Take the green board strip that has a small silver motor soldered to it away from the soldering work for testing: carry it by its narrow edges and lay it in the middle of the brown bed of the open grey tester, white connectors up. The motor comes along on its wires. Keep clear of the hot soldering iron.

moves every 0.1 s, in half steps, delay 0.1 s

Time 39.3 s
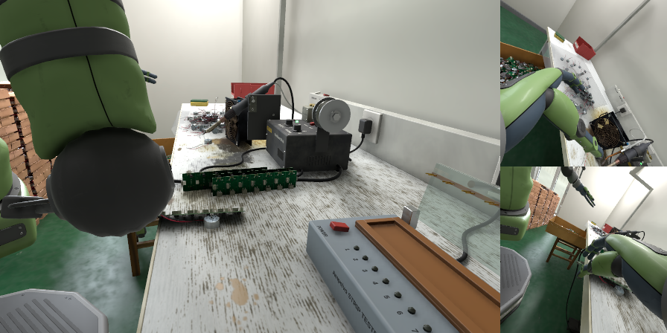C519 R464562346489592537484462591044t518552645i523610644m507610644e445438324 L423514488596529498501488401118t515527641i523390644m506390644e312424454

R497478506457502489500
R496480509457502489500
R495484512457502489500
R494486515457502489500
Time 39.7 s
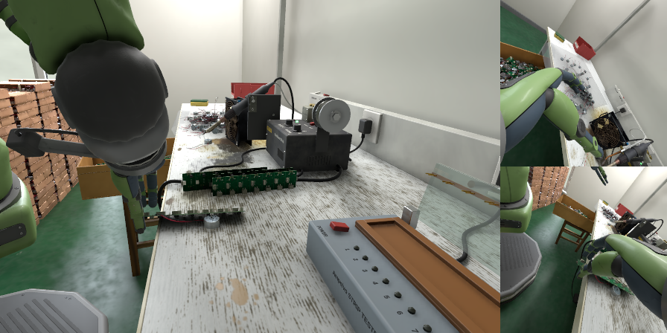C519 R464559346495599512483487598044t518552645i523610644m507610644e431428331 L423514488596529498501488401118t515527641i523390644m506390644e312424454

R494490515457502489500
R496492514457502489500
R498494513460502490500
R499494510466502492500
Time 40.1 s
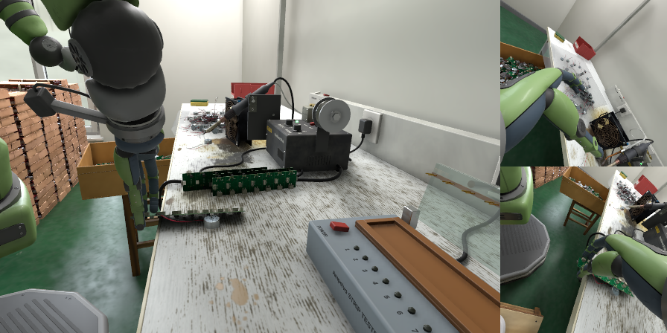C519 R464557347501599486484514598044t518552645i523610644m507610644e418422337 L423514488596529498501488401118t515527641i523390644m506390644e312424454

R499496507474500494500
R498496505
R498498501494500497500
hold
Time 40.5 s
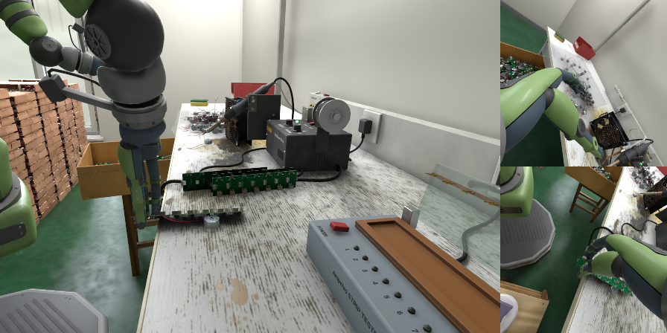C519 R464557347505596472485529595044t518552645i523610644m507610644e413420340 L423514488596529498501488401118t515527641i523390644m506390644e312424454

hold
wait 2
R498498501
Ri501491502m500486501
Ri501486502
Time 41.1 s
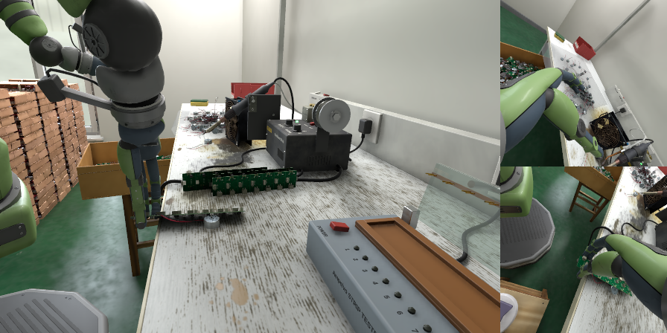C519 R464557347505596472486529595044t518552645i523610644m507610644e412420340 L423514488596529498501488401118t515527641i523390644m506390644e312424454

Rm500486500
Ri500492500m500487499
Rt500504499i500491500m499487499
Rt501507498i499489500m499487499
